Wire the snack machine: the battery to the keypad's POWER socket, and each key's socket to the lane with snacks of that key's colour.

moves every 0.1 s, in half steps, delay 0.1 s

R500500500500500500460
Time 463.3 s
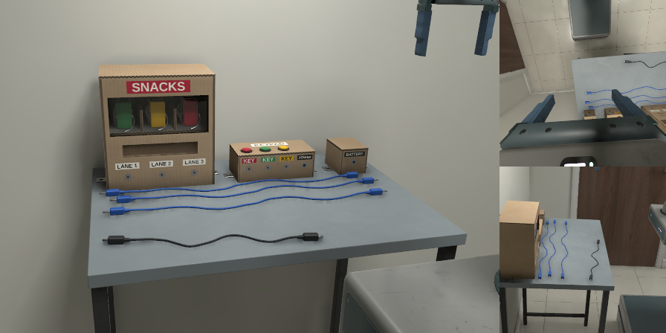C520 R587529480500600500404500472110e591445396

R490506503502496499460
R474518509504492501460
R447534517507486502462
R422550525510478506500
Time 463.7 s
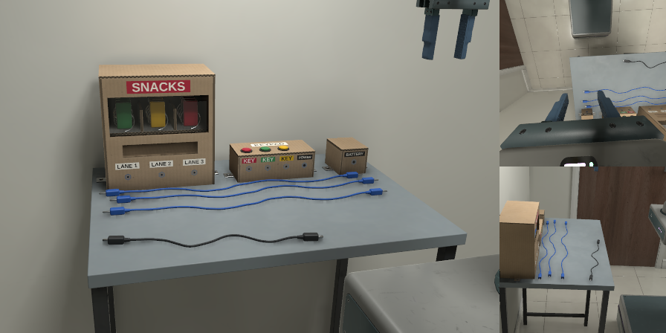C520 R582533482499600503406501466032e590445398

R407560530512472505500
R403564531512472507500
R401564531513472509500
R403562533513472509500
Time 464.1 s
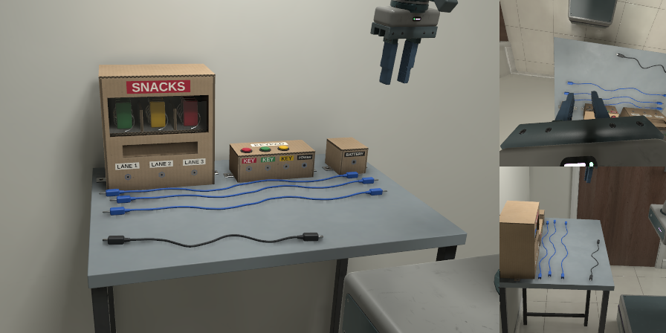C520 R563544488494599510414500449032e588448404

R403562531513472509500
R401562531513472509500
R403562531513472509500
R403564531511470511500
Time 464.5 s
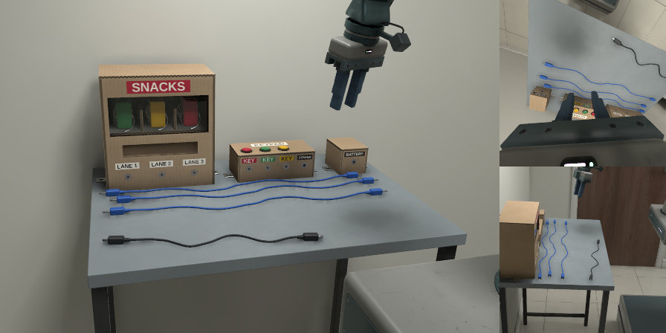C520 R539560495484597517428500430032e582456418

R403564533509470512500
R403562533509472512500
R403562533509472512500
R403564533510472514500
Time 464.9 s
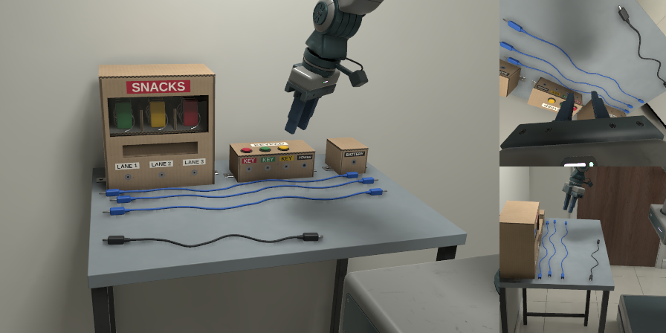C520 R518574502472594518445500416032e576468432

R403564533508472514500
R405564532508472514500
R407562532508472512500
R409560531506472513500
